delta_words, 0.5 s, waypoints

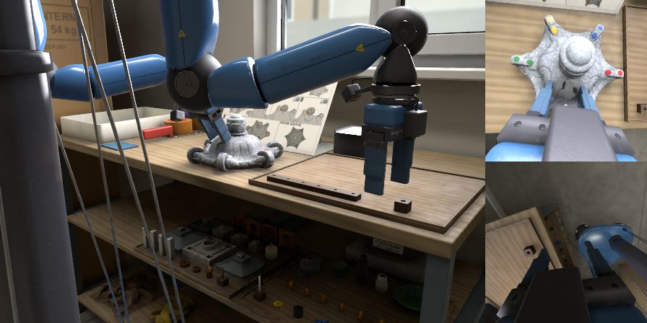R 229 197 619, 0 100 0, -74 0 -67, 71. L -68 214 1096, 39 86 33, 65 0 -76, 50. Base. Camera 296, 0 25 97, 100 1 0

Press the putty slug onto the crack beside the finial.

R right 0 L left 3 away 3 tipaway 0
